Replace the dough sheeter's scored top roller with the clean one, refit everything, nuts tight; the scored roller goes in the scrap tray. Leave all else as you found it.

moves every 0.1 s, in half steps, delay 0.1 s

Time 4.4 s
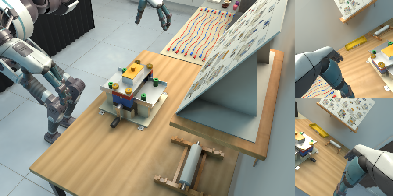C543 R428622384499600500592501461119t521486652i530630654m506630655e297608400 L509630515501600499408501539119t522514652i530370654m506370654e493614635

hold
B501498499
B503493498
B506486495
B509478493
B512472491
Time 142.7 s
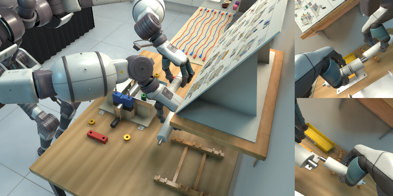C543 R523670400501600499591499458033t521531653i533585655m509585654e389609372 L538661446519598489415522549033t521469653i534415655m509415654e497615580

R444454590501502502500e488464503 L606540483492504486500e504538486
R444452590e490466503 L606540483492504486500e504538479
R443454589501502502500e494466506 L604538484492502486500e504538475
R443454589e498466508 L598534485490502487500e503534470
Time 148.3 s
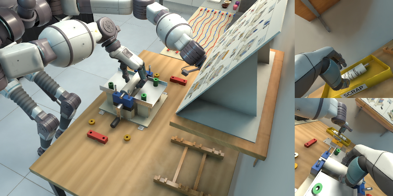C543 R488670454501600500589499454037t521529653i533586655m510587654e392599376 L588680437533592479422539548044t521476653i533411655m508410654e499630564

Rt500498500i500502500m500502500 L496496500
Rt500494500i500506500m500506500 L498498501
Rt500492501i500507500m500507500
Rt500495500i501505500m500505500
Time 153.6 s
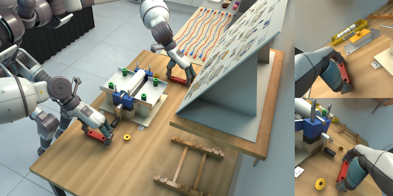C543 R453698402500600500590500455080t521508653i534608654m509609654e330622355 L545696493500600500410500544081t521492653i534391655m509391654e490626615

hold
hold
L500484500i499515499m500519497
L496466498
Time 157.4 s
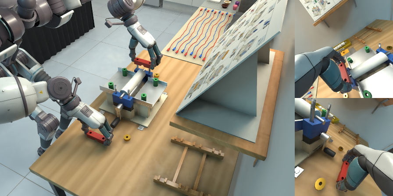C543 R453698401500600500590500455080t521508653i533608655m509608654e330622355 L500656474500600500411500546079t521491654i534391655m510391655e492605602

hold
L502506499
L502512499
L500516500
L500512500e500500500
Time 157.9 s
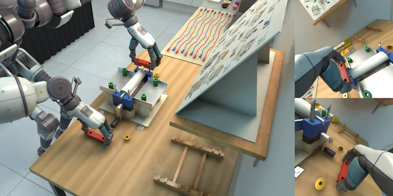C543 R453698401500600500590500455080t521508653i533608655m509608654e330622355 L500657474500600500411500546079t521491654i534391655m510391655e492606602

L500512500e499496503
L500508500e500502504
Le501506502
Li497518499
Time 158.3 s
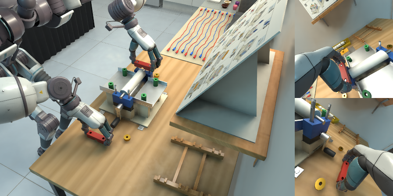C543 R453698401500600500590500455079t521508653i533608655m509608654e330622355 L500659475500600500411500546079t521491654i534391655m510391655e492606602

hold
hold
L500512500
L500522500t502466495i499514499
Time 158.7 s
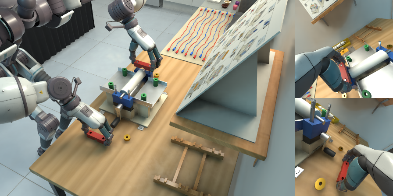C543 R453698401500600500590500455079t521508653i533608655m509608654e330622355 L500659475500600500411500546078t521491654i533395655m510391655e492606602

L500528500
L502522499t502474498i499512500m500513498
L500514500t500491500i499504500m500504500
L500508500t500500501i499500500m500499500
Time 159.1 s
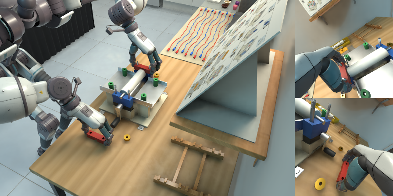C543 R453698402500600500590500455079t521508653i533608655m509608654e330622355 L500663475500600500411500546079t521492653i534392655m510391655e492609602

hold
Lt500499500i500501500m500499500
Lt500500499i500500501m500499500
Lt500502500i500498500m500497500
Lt500507500i500494500m500494500
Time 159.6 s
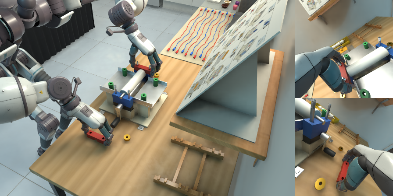C543 R453698402500600500590500455079t521508653i533608655m509608654e330622355 L500665475500600500411500546084t521494653i533390655m510389655e493609602

Lt500509500i500491500m499493500
Lt500505500i500494500m499496500
hold
R500490500 L500488500e497486499
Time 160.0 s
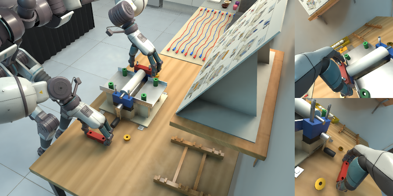C543 R453698402500600500590500455079t521508653i533608655m509608654e330622355 L500665475500600500411500546100t521503653i533382655m509382655e493610602

R501474502 L500472500
R505444509 L502448499t501497500i501503500m500503500
R512420516 L503434498t501493500i501506500m500507500
R520402526e525460504 L519434489t500491500i500509500m500510500e496470493
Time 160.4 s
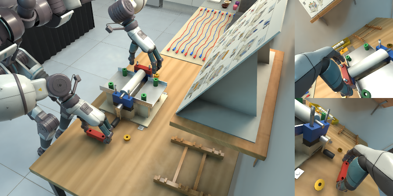C543 R453693402500600500590500455080t521508653i533608655m509608654e330620356 L500660474500600500411500546098t521501653i533383655m509383655e492606602

R527400535e539452507 L542452480t500490500i500510500m500510500e500476484
R535404544e554448510 L566474466t500497500i500504500m500505500e506492471
R544412551e567448512 L586494457t500497500i500504500m500503500e509502460
R549422560500502500500e579448517 L595512452t500497500e511510455
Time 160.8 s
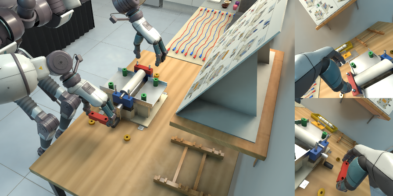C543 R457675407500600500589500455079t521508653i533608655m509608654e337611357 L505650472500600500411500546078t522492654i534393655m509394655e492602599

R553430567e586450521 L596524451e512518454
R553438567e584454525 L593540453t500496500i500502500m500503499e516522452
R547448561e575458526 L589550455t500501500i500499500m500500499e511528452
R539464551 L583560456t500501500i500500499m500499500e514534453
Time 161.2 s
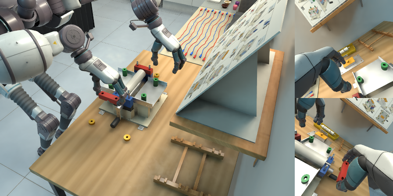C543 R469658421500600500589500455079t521508653i533608655m509608654e353601361 L526653461499600501411499546072t522488654i534396655m509396655e495605589

R533478541 L582562457t500501500i500500499e511534452
R526492533 L575572461i500501500
R521496525 L569578464t500499500m500501500
R513502518 L559582470499498498500
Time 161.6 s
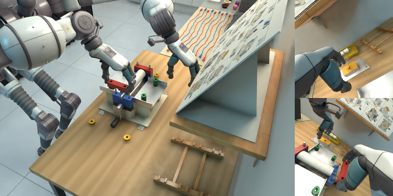C543 R475653429500600500589500454079t521508653i533608655m509608654e365595365 L541663453499600501411499546073t522489654i534396654m509395655e497611578

R509498511 L549572474e505534465
L536554482
L521536488
L511520496
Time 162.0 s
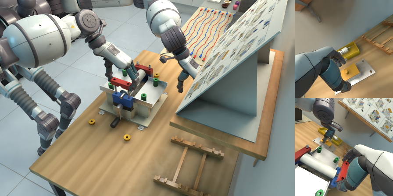C543 R478653433500600500589500455079t521508653i533608655m509608654e368595366 L552678447499600501411499545072t522488654i534396655m509396655e498619570

R500500500 L506512499
L503506498
hold
hold
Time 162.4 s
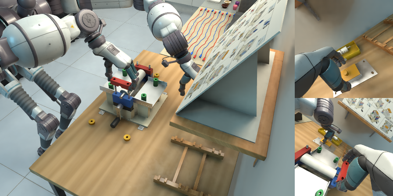C543 R478653433500600500589500455079t521508653i533608655m509608654e368595366 L555682446500600500411500545071t522488654i534396655m509396655e498620569

hold
hold
R501510502 L500512500
R501518502501500502500 L500528500
R503524501 L500542500498500501500
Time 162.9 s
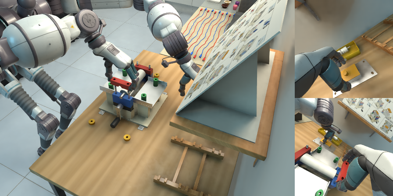C543 R478653433500600500589500455079t521508653i533608655m509608654e368595366 L555683446500600500411500545071t522488654i534396655m509396655e498621569

R502518499 L502546499t500499500i500502500m500502500
R500514500 L500538500t500496500i500505500m500505500e501516502
Re500500500 L500526500499500498500t500492500i500508500m500508500e502506499
R500502500 L498514501t500490500i500510500m500510500
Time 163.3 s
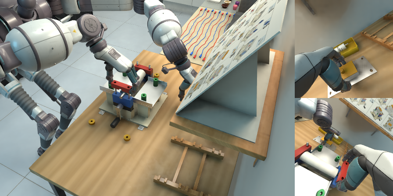C543 R478657433499600500589501455079t521508653i533608655m509608654e369598366 L555691446499600500411500545068t522487654i534398655m509398655e499625569

L500506500t500489500i500511500m500511500
Lt500490500i500510500m500506500
Lt500500499i500501500m500501500
Lt501489498i499504499m500505498
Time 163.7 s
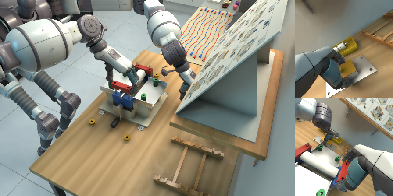C543 R478658433499600500589501455079t521508653i533608655m509608654e369597366 L555693446500600499411501545046t522476654i534409655m509409655e499626569

Lt502477494i499510497m499511496
Lt502470492i499515496m499514495
Lt502472493i499514497
Lt503469492i498517496m500517495
hold
Li498517497
R500504500
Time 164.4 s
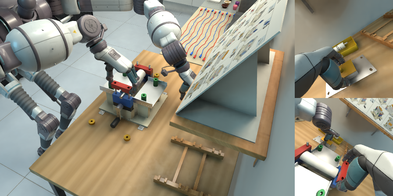C543 R478658433499600500589501455079t521508653i533608655m509608654e369597366 L555693446500600499411500545044t522474653i533410654m509410654e499626569

R498510501
R498514501
R500514500
R500510500
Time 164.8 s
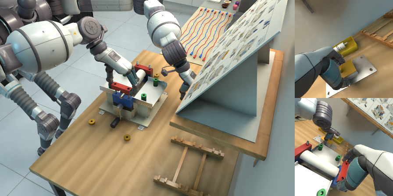C543 R478660433499600500589501455079t521508653i533608655m509608654e369598366 L555693446500600499411501545044t522475653i533411655m509411654e499626569

R500508500
hold
hold
hold
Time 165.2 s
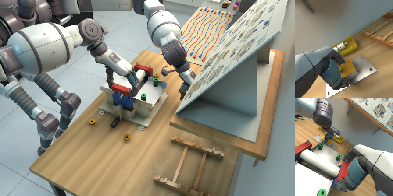C543 R478661433499600500589501455079t521508653i533608655m509608654e369599366 L555693446500600499411501545043t522475653i533411655m509411654e499626569

R500512500
R500522500
R500526500
R500522500t500527498i499486500m501487499e503502501
R500516500t500509500i500495500m500496500
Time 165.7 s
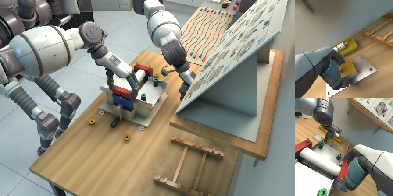C543 R478664433499600500589501455079t521508653i533608655m509608654e370601365 L555693446500600499411501545043t522475653i533411655m509411654e499626569

R500508500t500499500i500501500m499500500
Rm499500500
Ri500501500m500501500
Rt501500500i500501500
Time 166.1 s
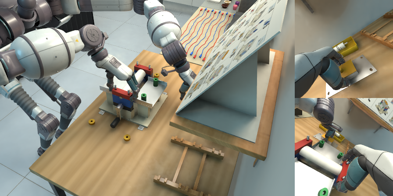C543 R478666433500600500589501455083t520505653i534609655m508609655e370601365 L555693446500600499411501545043t522475653i533411655m509411654e499626569

Rt500498500i500503500m500503500
Rt500493500i500507500m500507500
Rt500491500i500509500m500509500
Rt501495500i500505500m501505500
hold
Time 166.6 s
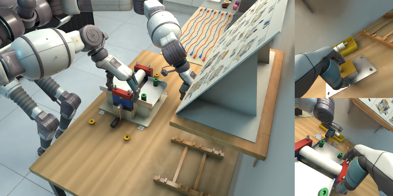C543 R478667433499600500589501455100t521497653i534618655m508618655e370601365 L555693446500600499411501545043t522475653i533411655m509411654e499626569

R500490500 L500490500
R500474500t500501500 L500474500
R497452499500498500500t500504500i500497500m500497500 L488446500
R493436500500496500500t500508500i500493500m500493500 L467416503e497458515
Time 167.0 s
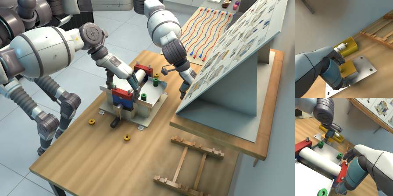C543 R479664433499600500589501455100t521498653i534618655m509618655e370600365 L555691446500600499411500545044t522475653i533411655m509411654e499625569

R475436493499490498500t500510500i500491500m500491500 L448396507e496446521
R447456485499486498500t500511500i500490500m500490500 L438392508e494442522
R423480475500482500500t500511500i500489500m500489500 L433398509e493446520
R416498470501482502500t500511500i500489500m500489500 L425406507e493450516
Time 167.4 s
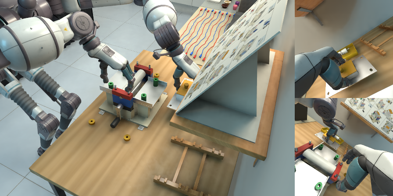C543 R472653431500600500592500461076t522510653i534606655m509607655e362597364 L545671447501600499411501545044t522475653i533411655m509411654e498616573

R415516469501482502500t500510500i500489500m500489500 L417414509e491454517
R414536471500482500500t500509500i500490500m500489500 L409426511e491456517
R417558472500480500500t500508500i500495500m500494500 L401440513e492464514
R425574474501478502500t500502500i500495500m500495500 L391450512e492466514
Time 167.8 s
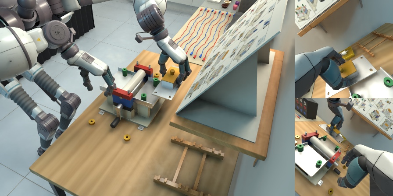C543 R454657425500600500597500474050t522522653i534593655m509593655e341604358 L528656449501600499411501545044t522475653i533411655m509411654e496607578

R441590479501476502500t500502500 L387462513e492470507
R467598487500478500500i500498500 L387470513e493472504
R485598495501482502500t501512498i499494499m500493498 L391484512e495476499
R495582499501488502500t500502500i499500500m500500499 L402490511e494476494
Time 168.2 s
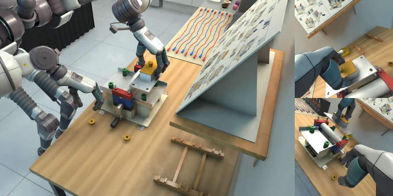C543 R444676421500600500599500490043t522525653i534589655m509589655e324615356 L505649452501600498411502545044t522475653i533411655m509411654e495601580

R498562501500492500500i500501500m500502500 L421496511i499516496m499515496
R498544501 L445498509
R500526500 L467496503
R500514500 L484498500
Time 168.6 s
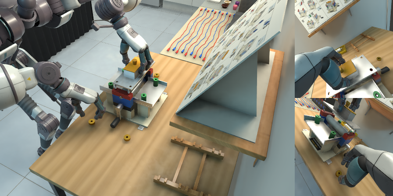C543 R443688422500600500600500495041t522527653i533589654m509589654e323620356 L490648454501600499411501545044t522475653i534411655m509411655e494598580

R502508499 L493498500
hold
R500500500 L498498501
hold
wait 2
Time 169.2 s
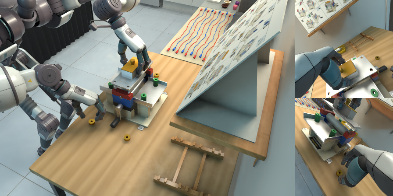C543 R444689421500600500600500495042t522527653i533589654m509589654e323621356 L489648454500600499411500545044t522475653i534411655m509411655e494598579

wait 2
R498510501 L502506499503500501500
R497522502 L501516497
R498534501 L501522497
R498536501t500502500i500499500m500499500e504508500 L501518497
R498530501t500505500i500495500m500495500e504502500 L500510500
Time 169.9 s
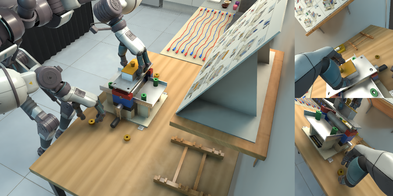C543 R443693422500600500600500494042t522527653i533589654m509589654e324623356 L489651453500600500411500545044t522475653i534411655m509411655e495599578

R498518501t500508500i500492500m500492500 L498504501
R500510500t500510500i500490500m500490500
R500506500t500501500i500499500m500499500
Rt501511497i499495498m499495498
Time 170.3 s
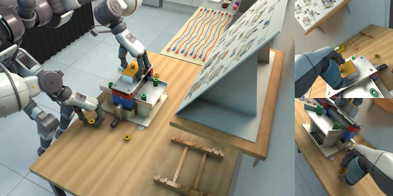C543 R443697422500600500600500495026t522535653i533581655m509582654e324623355 L489653453500600500411500545044t522475653i534411655m509411655e495600578

Rt499500500i500497500m500498500
Rt499498501m500496501
Rt500504499i500499500m500499500
Rt502519494i499495498m500494497 L500498500
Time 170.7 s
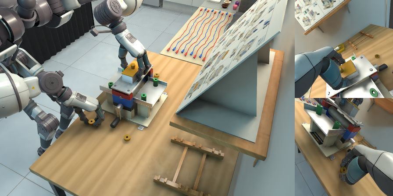C543 R443698422500600500600500495021t521537653i534578655m509578654e324624355 L489653453500600500411500545044t522475653i534411655m509411655e495600578

Rt503522493i499494497m500494496
Rt502518494i499492497m500493496
Rt502518495i499489497m499490497
Rm499490497
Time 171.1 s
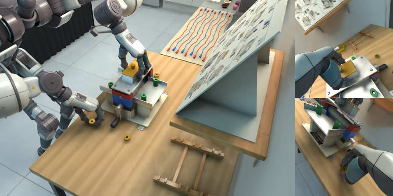C543 R443698422500600500600500495017t522542652i534579654m509579653e324624355 L489653453500600500411500545044t522475653i534411655m509411655e495600578

L498502501
Rt502518494i498490497 L500510500
L500514500
L500510500e499498498
